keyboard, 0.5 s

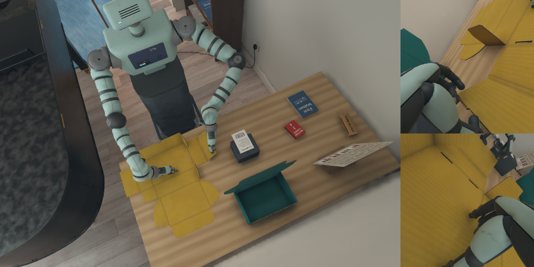R -307 1239 305, 0 100 -1, 97 1 25, 59, tips 12 -9 103, 12 88 104, 5 37 62. L -65 1205 431, 6 99 -16, -6 16 99, 29, tips 10 -11 90, 13 -68 91, 5 -37 62. Base. Camera 1250, -10 92 39, 99 11 0

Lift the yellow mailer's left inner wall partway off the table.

R> a1 x15 thumb 0 0 -1 L> a1 r4 w13 x1 thumb 2 1 0
